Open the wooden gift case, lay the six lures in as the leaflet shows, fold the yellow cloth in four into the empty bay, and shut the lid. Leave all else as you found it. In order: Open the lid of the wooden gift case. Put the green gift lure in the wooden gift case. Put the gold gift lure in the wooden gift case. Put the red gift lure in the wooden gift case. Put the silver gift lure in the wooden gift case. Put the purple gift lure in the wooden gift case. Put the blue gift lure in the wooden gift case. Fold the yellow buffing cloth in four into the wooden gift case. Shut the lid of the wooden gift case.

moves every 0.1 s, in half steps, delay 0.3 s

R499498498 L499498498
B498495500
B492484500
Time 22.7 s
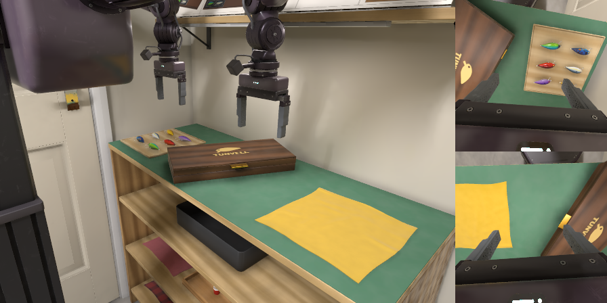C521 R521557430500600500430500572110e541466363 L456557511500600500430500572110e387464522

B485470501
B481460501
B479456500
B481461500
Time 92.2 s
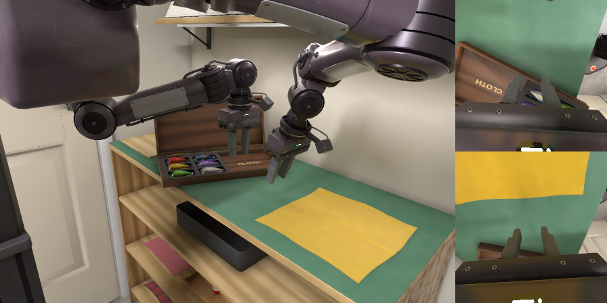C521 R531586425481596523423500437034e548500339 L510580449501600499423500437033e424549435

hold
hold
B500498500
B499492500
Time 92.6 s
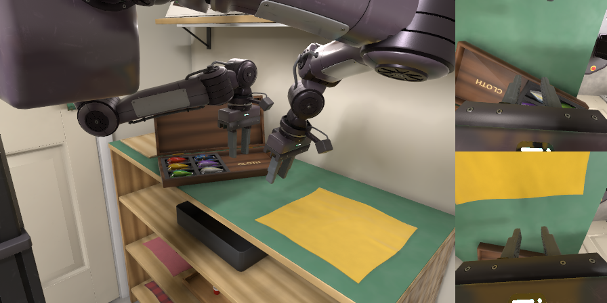C521 R531586425481596523423500437034e548500339 L510580449501600500423500437033e424548437

B499483500
B498472499
B497463499
B497456499
B497451499
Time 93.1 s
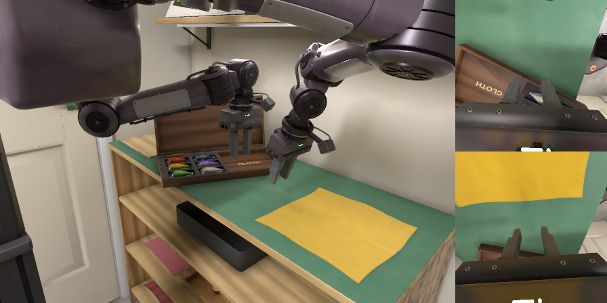C521 R534586422482596522423500437034e553500333 L512580446501600499423500437033e429548432

B496447499
B496445499
B496444499
B496446499
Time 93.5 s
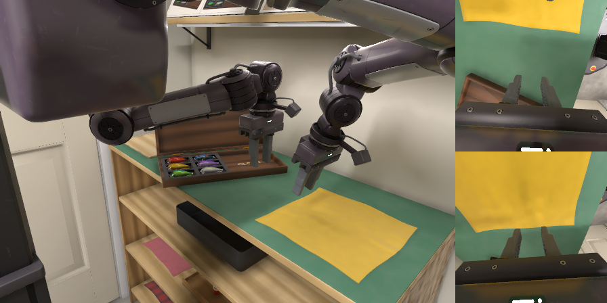C521 R546586408482596523422500437034e563500321 L524580432501600499422500437033e439548420

B497451500
B497456500
B497463499
B498472499
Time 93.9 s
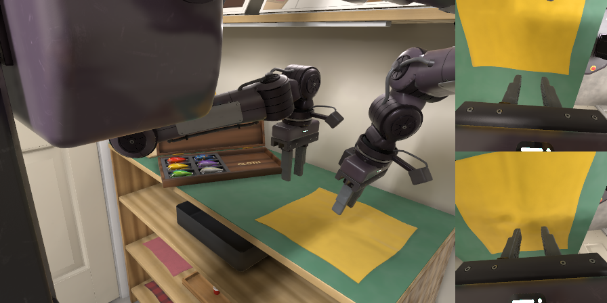C521 R562586388481596523422500437034e578500301 L541580412500600500422500437033e455548401

B499482500
L494500502500500500500 B499491500
hold
hold
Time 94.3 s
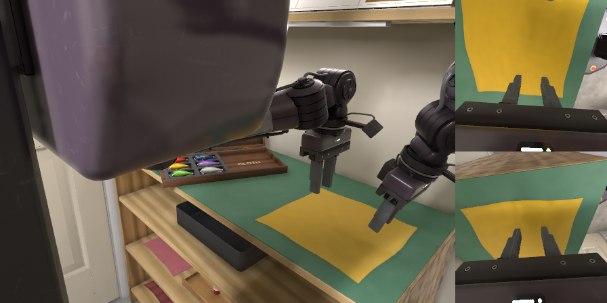C521 R574586375481596523422500437034e589500289 L552580399500600500422500437033e466548388

hold
hold
hold
hold
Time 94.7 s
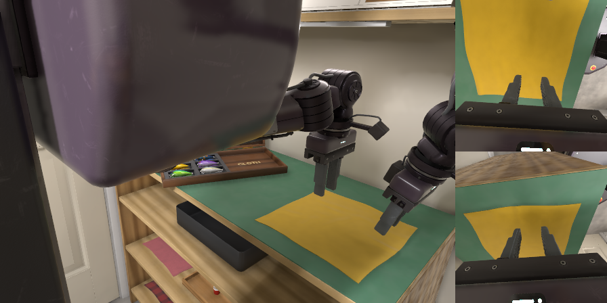C521 R574586374482596523422500437034e591500287 L552581398500600500422500437033e467548386

hold
hold
hold
R510498496502492493500 L495516531509498495500
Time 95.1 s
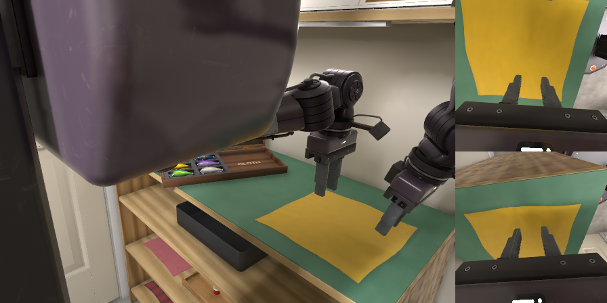C521 R575586373482596523422500437034e591500286 L553581397500600500422500437033e468548386

R522498494504486489500 L493532559516496491500
R524506503502492493500 L490534564513496494500
R520514517500502500500 L486528557507496496500
R511516522497508505500 L482524550500500497500
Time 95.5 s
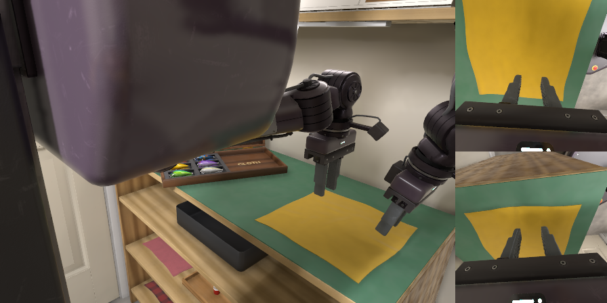C521 R577586373484596523425503434034e591499286 L553583402502600504423505437033e465549388

R503514521497510508500 L478520545494502502500
R498508513500508506500 L476512537490504506500
L477506525485504507500
L486502512490502504500
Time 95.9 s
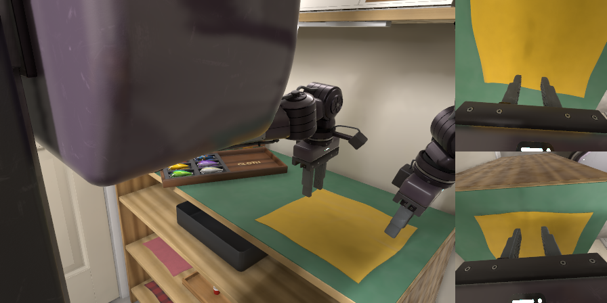C521 R581589376484596522424502435034e591500289 L550589413505600508424509436033e462549388

L494498502
hold
hold
hold
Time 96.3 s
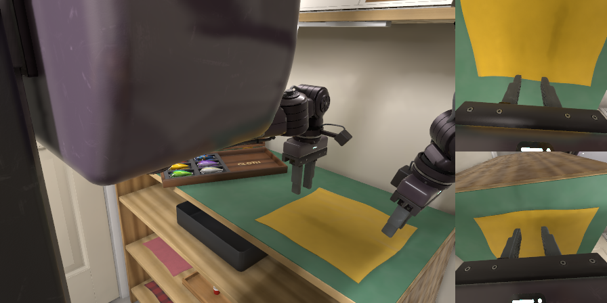C521 R581590377482596523422500437034e590501291 L547591419501600499422500437033e464549386

hold
L498498501
L497498503
L497498503
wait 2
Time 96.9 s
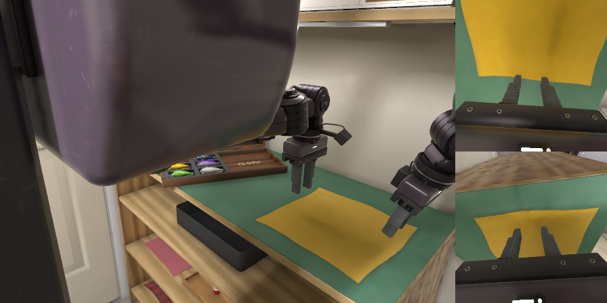C521 R581590377482596523422500437034e590501291 L547591420501600500422500437033e464549387

R499522496 L497522500500502500500
R501546492500502500500 L499544498
R499544493 L499544498
R499530498 L497532500
R497518500 L494520500
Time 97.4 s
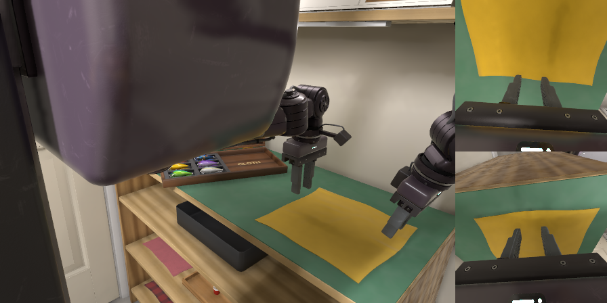C521 R581594377482596523422500437034e590503291 L546595420500600500422500438033e464549385

R496510498 L497510500
hold
hold
hold
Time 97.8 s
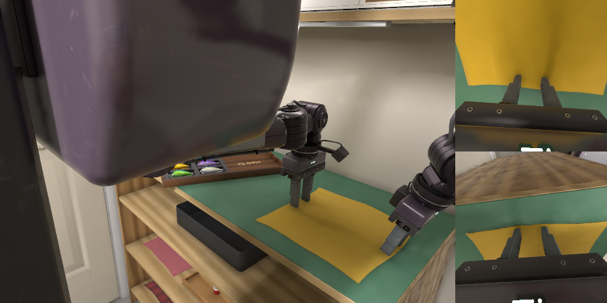C521 R581600376482596523422500438034e589505291 L547601420501600500422500438033e465550383

R497504500497500500490 L497504500500500500490
R497504500497500500490 L497504500500500500490
R496506498500500500490 L497504500500500500490
hold
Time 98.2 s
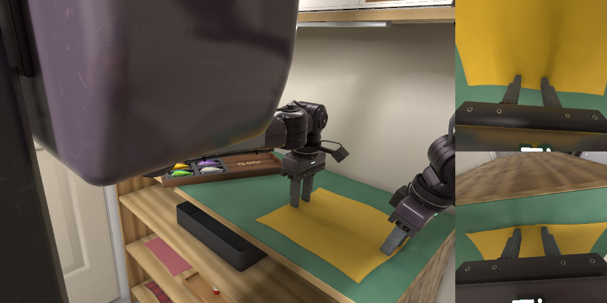C521 R581600376482596523422500438034e589505292 L547601420501600500422500438033e465549384

R496506498500500500490
R499506498500500500490 L497506500499500498490
R499506498498500501490 L497506500499500498490
L497506500500500500492
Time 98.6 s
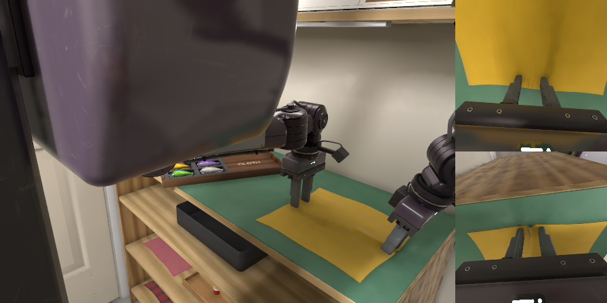C521 R581600376482596523422500438025e589505292 L547601420500600500422500438024e465549384

L498506501500500500493
R495506497499500498492 L498506501500500500495
R495506497499500498492
R496506498500500500492
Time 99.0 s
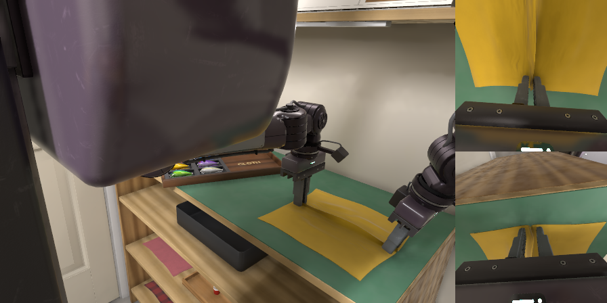C521 R581600376482596523422500438015e589505292 L546601420501600500422500438005e465549383

hold
R496506498498500501493
R497506497
hold
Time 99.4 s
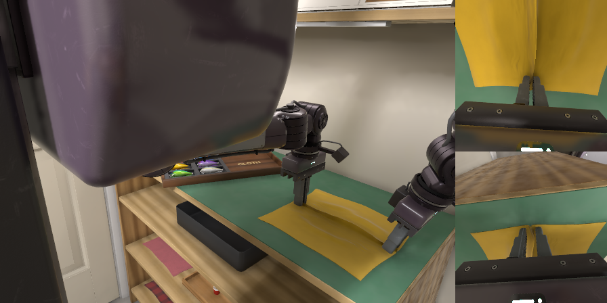C521 R581600376483596523422501438013e589505292 L547601420500600500422500438005e465549384

hold
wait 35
R505468503505500490500 L507468508508500491500
R512430511513500481500 L515430514514500483500
R516406515519500479495 L517406514517500477500
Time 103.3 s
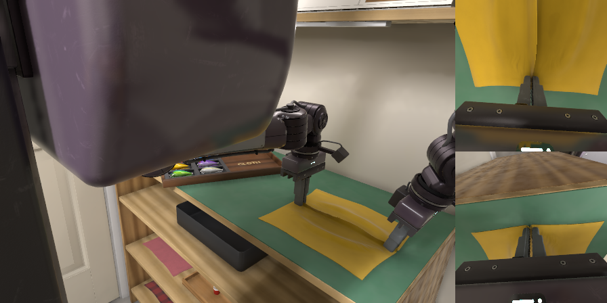C521 R581600376482596523422500438004e589506292 L546601420500600500422500438002e465549384

R515400514520500477500e508460464 L516400512519500476500
R514400517519500476500 L515400514519500476500
R516404518517500477500 L516406515517500477500
R509420511516500478500 L511422509516500478500
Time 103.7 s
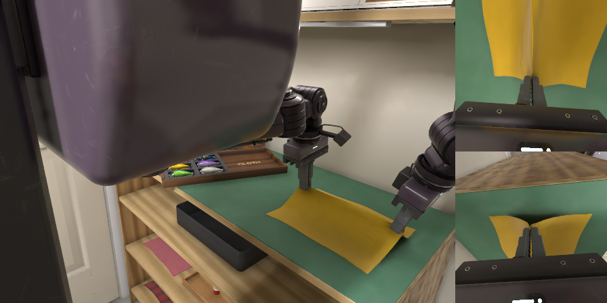C521 R584588379493595531422514439003e590501285 L550588422512599508422514439002e461550386

R496442498514500480500 L496442498515500481500
R473482481512500484500 L472482480512500487500
R451518465509500489500 L453520464508500491500
R443538459508500493500 L446538459506500492500
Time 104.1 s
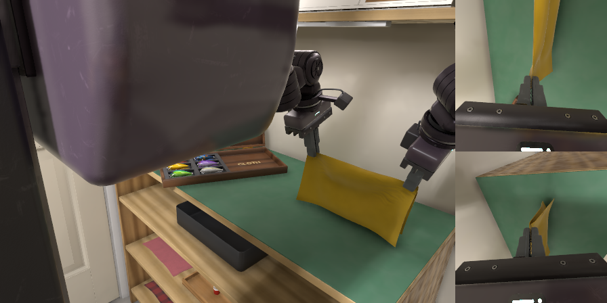C521 R587567382509590544427536442002e591494278 L553568425529593522427536442002e458550392

R446542459506500495500 L446542459505500493500
R450546461503500495500 L450544461503500495500
R452548463503500495500 L452548463503500495500
R450550464505498496500e487508476 L450550464503500495500
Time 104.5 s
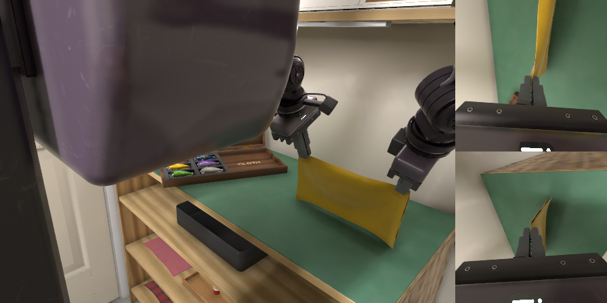C521 R579569375517585550430546445002e589495269 L545569418537589528430546445002e443551393

R453548464505498496500e487510479 L453550464505500496500
R457544469503500495500 L458546467505500496500
R464544473503500495500 L464544473502500496500e454488495
R466542476505500496500 L468542475502500496500e461488492
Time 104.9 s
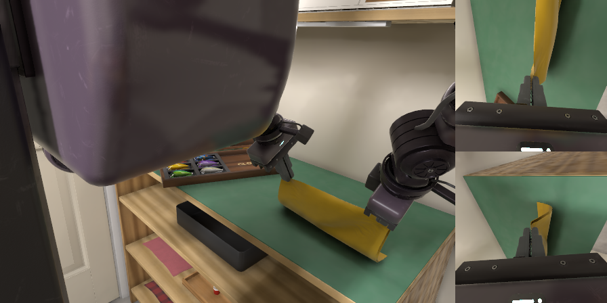C521 R568580367520583553432550446002e585497262 L534580410540586531432551446002e427551391

R470540478505500496500 L469542477505500496500
R473540478505500496500 L470540478505500496500
R476534481505500496516 L476536481502500496516
R485520489 L485520489
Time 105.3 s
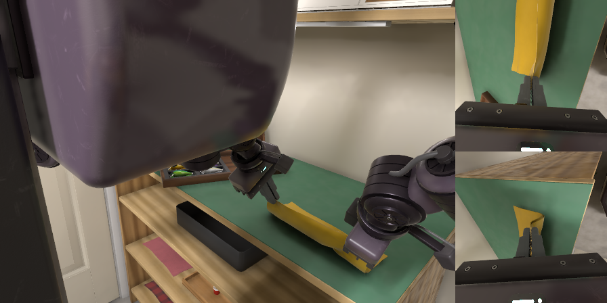C521 R560590360522581554434553447002e583502259 L526590403543584533434554448002e416548391

L493506495
L499500498
hold
hold
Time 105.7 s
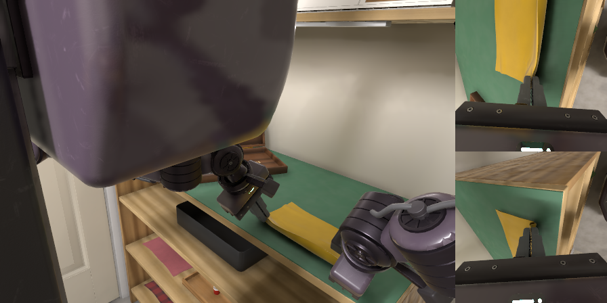C521 R555597356524579556435556448006e581506260 L521598399545583534435556448002e411546389

hold
hold
hold
hold
hold
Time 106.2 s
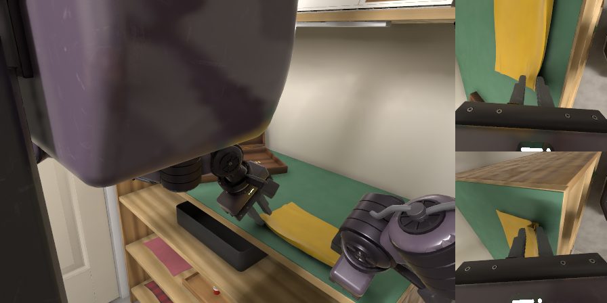C521 R555597356524579556435556449018e581506260 L521598399545583534435556448018e411546389

L499500498
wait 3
R492470491 L490470495
R488446484500500500520 L484444488501502502520
R492450494501496502500 L485448486503506503500
R495466515502488506500 L494466487500512506500
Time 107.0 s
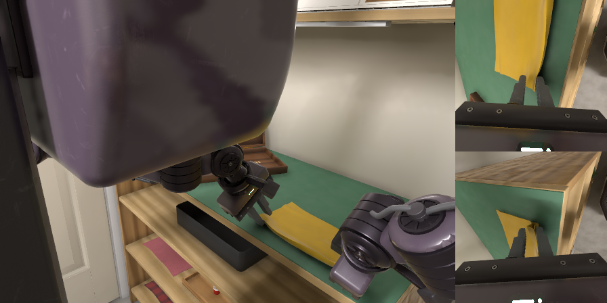C521 R555596356524579556435556448018e581506260 L521597399545583534435556448018e411546389

R497484540502476511500 L504482486501522513500
R501496560502466517500 L510494484503532516500
R504502568500462518500 L513500481503538519500
R501500565500460516500 L511500480503538519500
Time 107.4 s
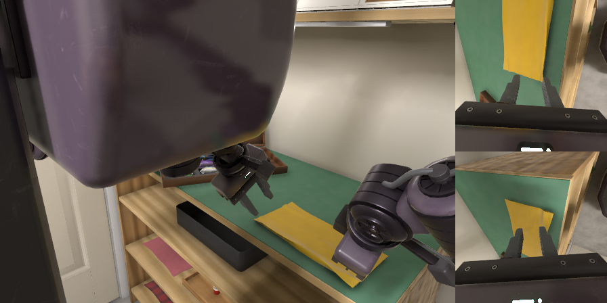C521 R554587357517579559437555445035e581500255 L519587396544584531430554454038e413545395

R498498549502466511500e519500547 L508498482502532514500
R499498535501472507500 L505498485502526511500
R500500537498468501500 L508500485504528510500
R501500541497464500500 L512500484503534513500
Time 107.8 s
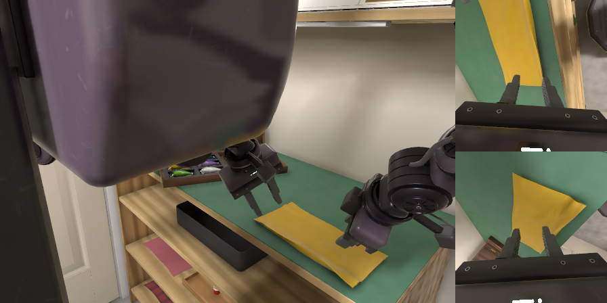C521 R555587372490579561449548429038e585500263 L523587392539589522413544477038e415547392

R502502538496464498500 L512500484503534513500
R502502533497468497500 L512500487505530512500
R501500528496470495500 L508502488504526510500
R500500524495472494500 L508500488502526509500
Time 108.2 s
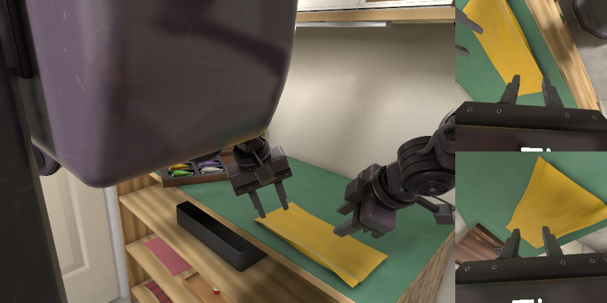C521 R555587381472580554471546416038e589500277 L525587388534593514406534502038e419550385

R500502524492466491500 L511502485504530510500
R501504526489460491500 L514504483506534513500
R504502523489466491500 L512502487505530512500
R503502516491474492500 L509502489504524507500
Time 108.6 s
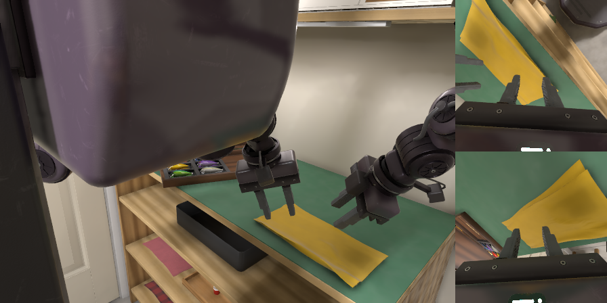C521 R556588387464583542494543410038e591500290 L528588385529595510407526524038e424552382

R499502511488474492500 L508502488504524507500
R499502511484472490500e488476584 L509502486504528510500
R503504513478464487500 L515502487506534513500
R506506513471456485500 L518506484507538515500
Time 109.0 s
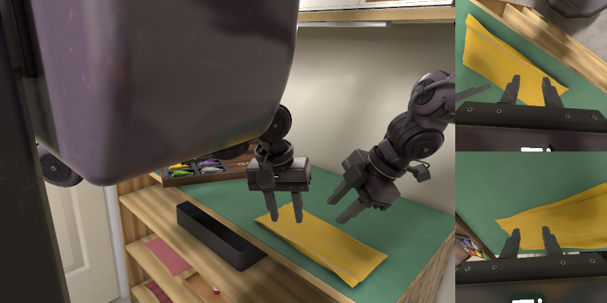C521 R557589391461588528516537408038e591498301 L531589383524597508411519542038e428553381

R505504512468456485500 L518506484506538516500
R505500509471462485500 L517506486505536515500
R504498505477472488500 L512502487504528510500
R501498502485482492500 L506500489502518506500
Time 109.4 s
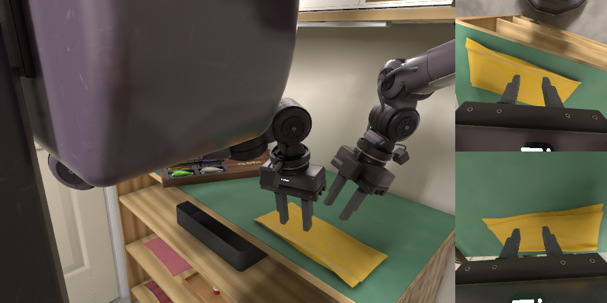C521 R558590394465594500545517412038e585492323 L535590380516598507424507565038e436554380

R500498500493490495500 L502500493503508503500
L500500497501502502500
hold
hold
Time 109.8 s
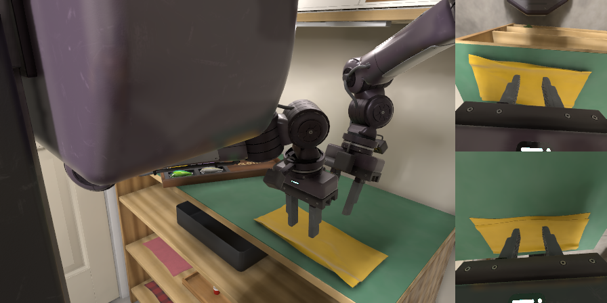C521 R559590395474594479562500422038e571489344 L537591378510599508438500578038e443554380

hold
hold
R489524491500506500500 L490522498500510500500
R483546483500512500500 L485546495500518500500
R487544488 L489544496500512500500
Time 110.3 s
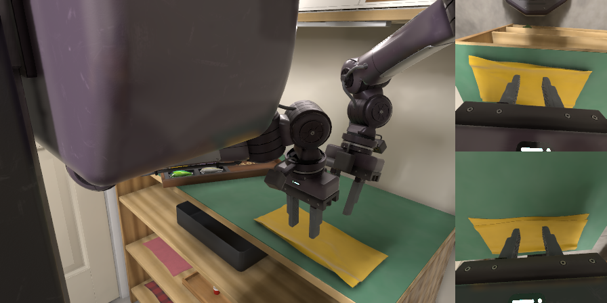C521 R559590395474594479562500422038e571489344 L537591378509599508438500578038e443554380

R495530494 L496532498
R497518497500500500500 L497520500
R499510498 L497512500
hold
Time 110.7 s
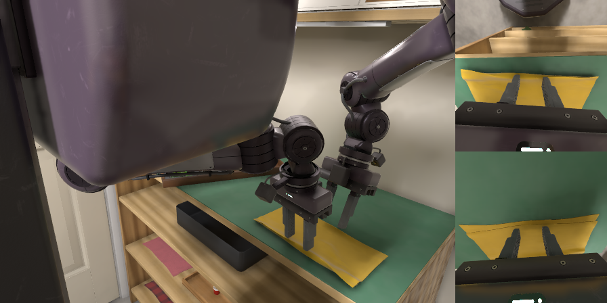C521 R557598393473594481558500419038e572494342 L536598377510599507445500583038e440554378

L496512501
R499504498500500500490 L497508503499500498490
R499506498500500500490 L498504501499500498490
R499506498500500500490 L498506501500500500490
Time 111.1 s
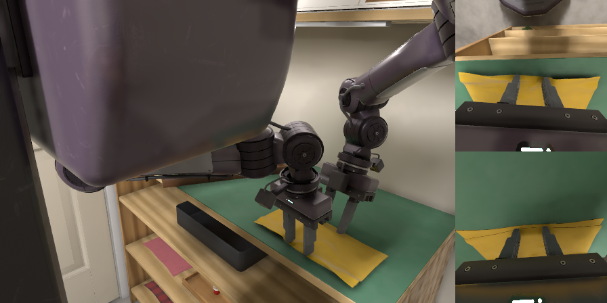C521 R557600393473594481558500419038e570495343 L535601377510599507445500583038e440554378

hold
R499506498500500500490 L499504498499500498490
R499506498500500500490 L500506497497500500490
R500506497500500500490 L500506494497500500490
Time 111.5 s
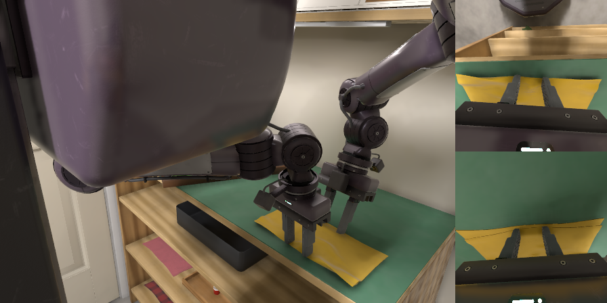C521 R557600393473594481558500419033e570495343 L535601377510599507445500583030e440554379

R499506496500500500491 L500506494499500498491
R499506496500500500493 L502506493499502498494
R499506496500500500495 L502506493498502501495
hold
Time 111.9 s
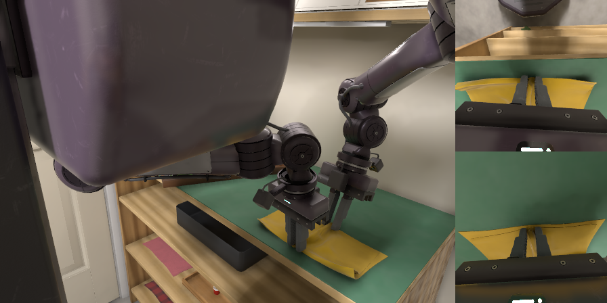C521 R557600394473594481558500419014e570495343 L535601378510599507445500583011e440554378

L500506494499500498500
hold
L500506494499500498490
hold
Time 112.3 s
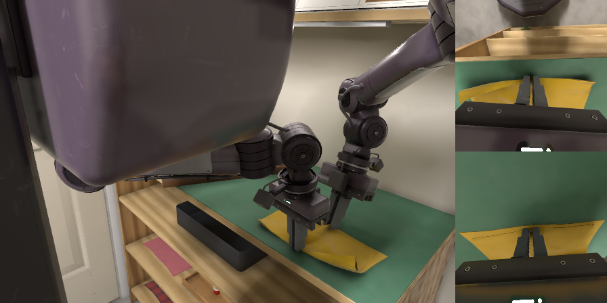C521 R557600394473594481558500419007e570495343 L535601378510599507445499584004e440554379

hold
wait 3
R496504493
R494502490
R490502488
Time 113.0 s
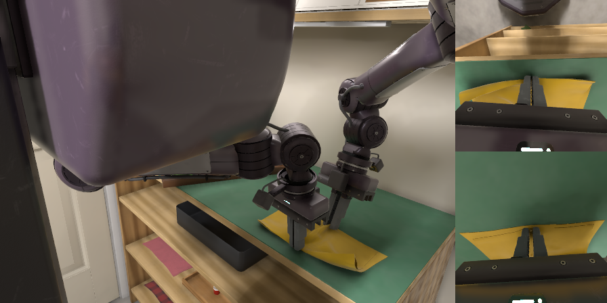C521 R557600394473594481558500419007e570495343 L535601378511599508445499583002e439554379

R490502488500500500531
R491502489
hold
hold
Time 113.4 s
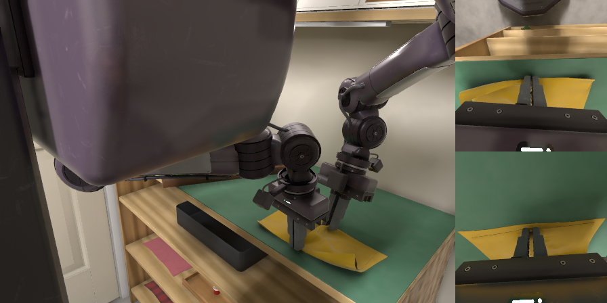C521 R556600393473594481558500419006e571495342 L535601378510599507445499583002e439554379

hold
hold
R499500496
R499494496
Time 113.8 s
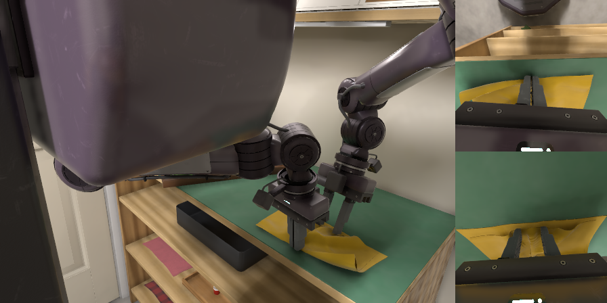C521 R555600392473594481558500419037e572495342 L535601378511599508445500583002e439554379

R500488497
R508484503
R515482508
R511488506
hold
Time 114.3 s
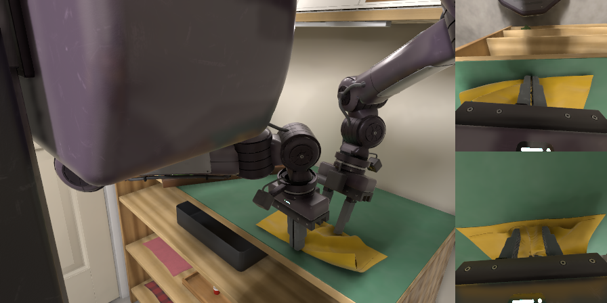C521 R555599392473594481558500419037e572494341 L535601378510599508445499583002e439554379

hold
hold
hold
hold
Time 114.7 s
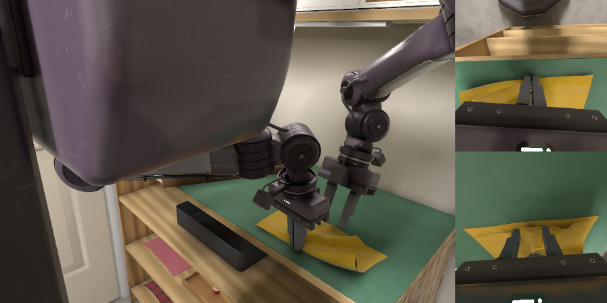C521 R557597393473594481558500419037e572493342 L535601378511599508445499583002e439554379

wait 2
R499510496497500503500
R499520496495500507500
R500518497
R500510497
R499506496
hold
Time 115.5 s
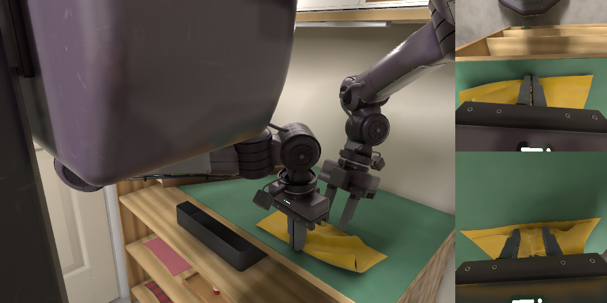C521 R557599393471593479558500419037e569495344 L535601378511599508445499583002e439554379

hold
R500506497500500500490
R500506497500500500490
R500506497500500500490
